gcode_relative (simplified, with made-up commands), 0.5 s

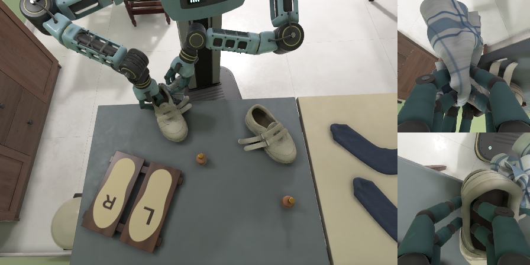R 337 -282 54, 0 0 -100, -15 99 0, 0, tips 18 -8 130, 19 8 130, -19 6 130, -19 -8 130. L 291 -191 50, 23 -52 -82, 79 60 -16, 0, tips 19 5 132, 19 -9 132, -19 -4 131, -19 9 133. Base. Camera 818 -168 795, -39 4 -92, 23 97 -6

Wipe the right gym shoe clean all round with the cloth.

T2 G91 G1 X9.5 Y-0.3 Z0.3
T2 M100 (thumb) 0.0 9.9 9.0
T2 M100 (index) 0.0 -13.4 14.9
T2 M100 (middle) 0.0 -13.5 14.0
T2 M100 (ring) 0.0 13.3 14.9
